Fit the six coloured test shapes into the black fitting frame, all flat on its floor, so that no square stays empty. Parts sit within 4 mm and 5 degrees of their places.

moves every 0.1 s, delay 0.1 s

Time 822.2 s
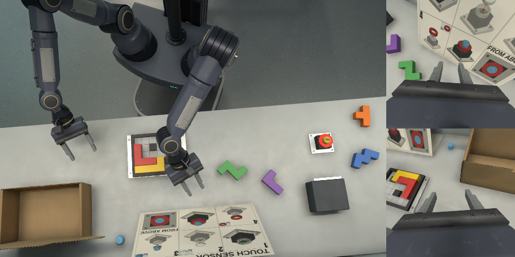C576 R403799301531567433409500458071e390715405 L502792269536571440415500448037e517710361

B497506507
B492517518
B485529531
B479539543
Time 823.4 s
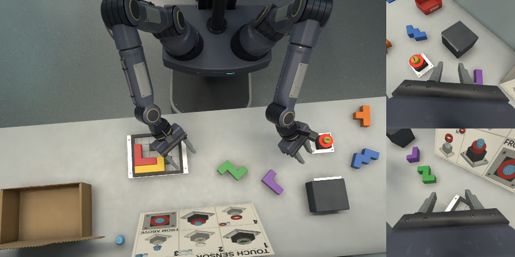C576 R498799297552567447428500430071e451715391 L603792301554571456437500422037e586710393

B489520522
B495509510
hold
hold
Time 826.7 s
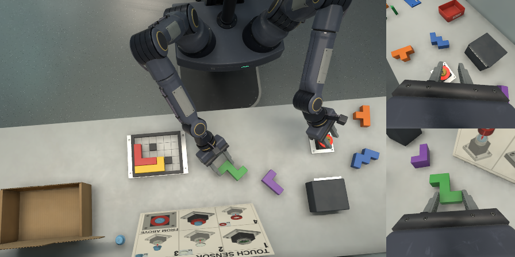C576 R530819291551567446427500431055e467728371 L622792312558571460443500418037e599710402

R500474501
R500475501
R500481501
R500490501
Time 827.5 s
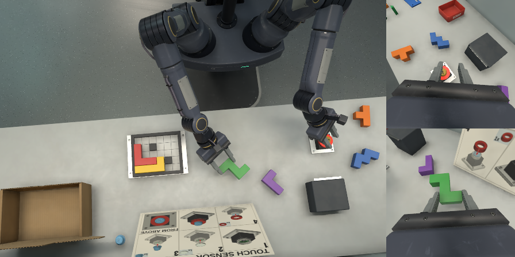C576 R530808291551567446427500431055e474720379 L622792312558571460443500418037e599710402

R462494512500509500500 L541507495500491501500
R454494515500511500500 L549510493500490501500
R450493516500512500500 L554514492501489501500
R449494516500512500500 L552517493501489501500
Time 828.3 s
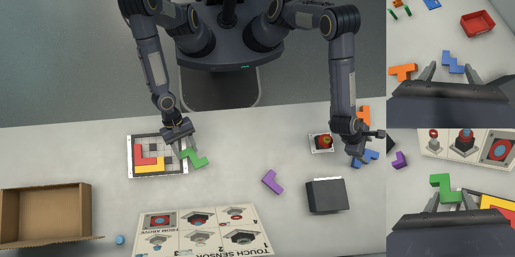C576 R489803304530567432408500460055e458712402 L659806305564573477466500406071e607723385

R449498517500512500500 L507507499
R449499517500512500500
R448501517500512500500
R450503517500512500500
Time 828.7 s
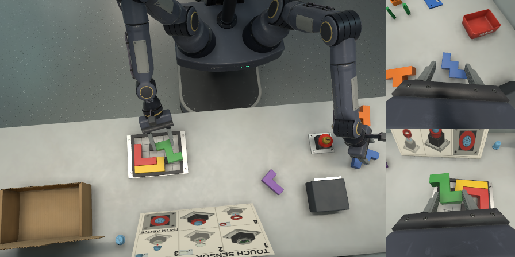C576 R467803311518567428403500477055e455711411 L661808305564573478467500406071e608724384

R457506515500511500500
R463509513500509501500
R475511509500506501500
R483511506500504500500 L500500501
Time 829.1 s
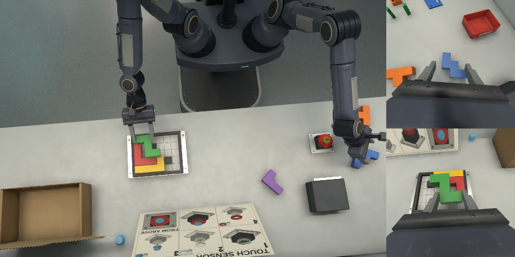C576 R453806315508567427401500489055e454711414 L661808305564573478467500406071e608724384

R492506503500502500500
hold
hold
hold
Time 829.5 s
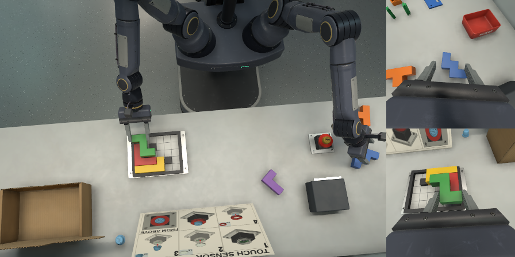C576 R450809316506568427400500491055e452712413 L661808305564573478467500406071e608724383

hold
R500502502
R500505502500501499500e494503498
R500507502e493504496
R500508501e494504494
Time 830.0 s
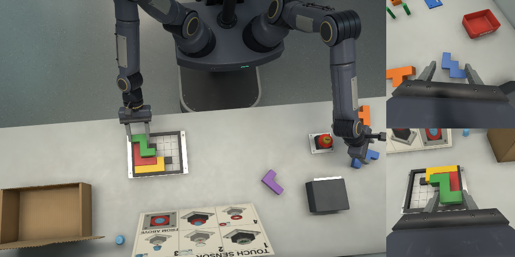C576 R450810317506568427400500492055e451712413 L661808305564573478467500406071e608724383

R501509501e496504492
R501510501e497504491
R501510501
R500509501
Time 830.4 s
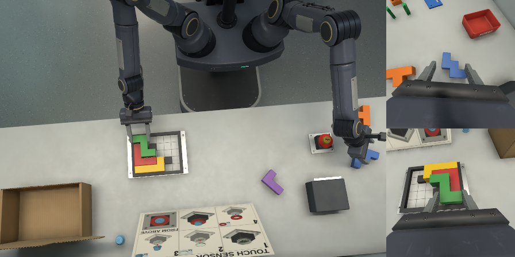C576 R450815317506568427400501492055e449714409 L661808305564573478467500406071e608724383

R500507501
R500505501
hold
hold
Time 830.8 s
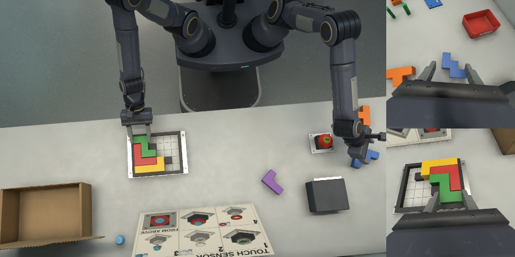C576 R450818317506568427400501492055e449715407 L661808305564573478467500406071e608724383

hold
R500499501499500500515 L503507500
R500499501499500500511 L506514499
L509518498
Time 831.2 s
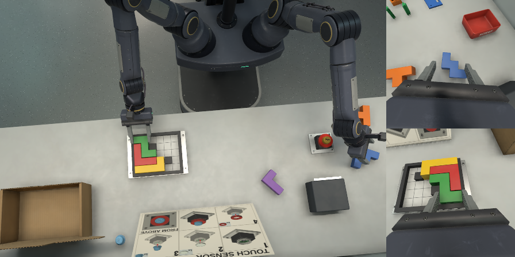C576 R450818317506567426400501492055e449715407 L661809305564573477467500406071e608725383

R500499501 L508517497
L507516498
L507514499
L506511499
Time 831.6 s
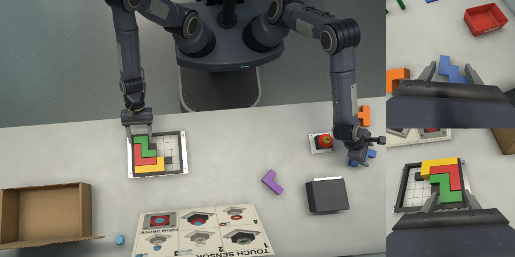C576 R450818317506567426400501492066e449715406 L665817303564573478467500406071e609730378

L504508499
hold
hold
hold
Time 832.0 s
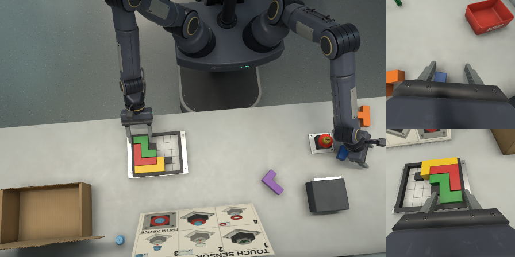C576 R450818317506567426400501492066e449715407 L666820303564573478467500406071e610731377

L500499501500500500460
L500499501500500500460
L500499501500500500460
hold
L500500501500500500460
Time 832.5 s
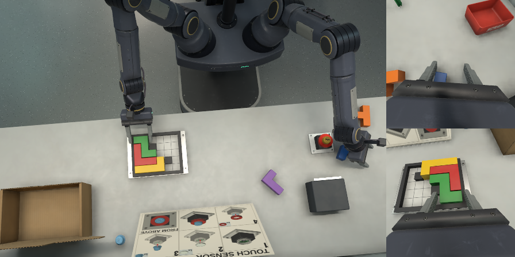C576 R450818317506567426400501492066e449715406 L666820303564573478467500406052e610731377

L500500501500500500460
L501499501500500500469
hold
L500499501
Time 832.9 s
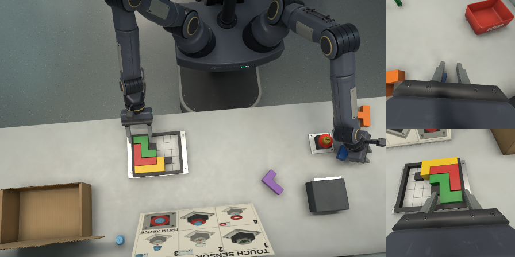C576 R450818317506567426400501492066e449715406 L667820303564573478467500406015e610731377

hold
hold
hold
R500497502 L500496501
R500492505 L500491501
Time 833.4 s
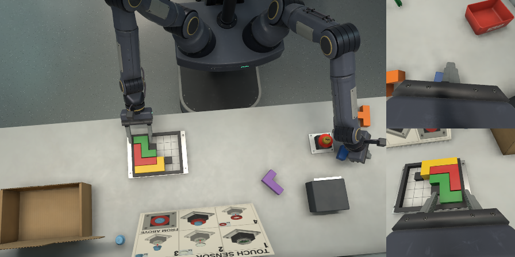C576 R450818317506567426400501492066e449715406 L666820303564573478467500406000e610731377

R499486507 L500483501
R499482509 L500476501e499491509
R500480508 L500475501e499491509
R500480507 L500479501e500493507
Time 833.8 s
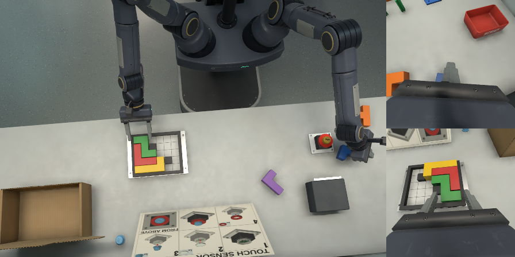C576 R449813319506567426400501492066e450713412 L666814303564573478467500406000e610728380

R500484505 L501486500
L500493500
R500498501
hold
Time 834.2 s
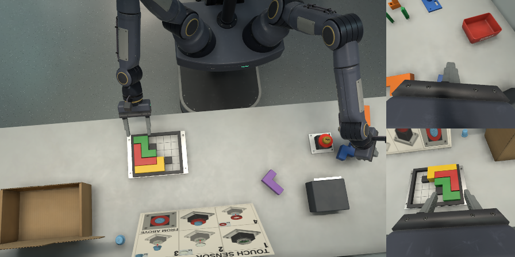C576 R449807321506567426400500492066e453710418 L667808303564573478467500406000e610726382

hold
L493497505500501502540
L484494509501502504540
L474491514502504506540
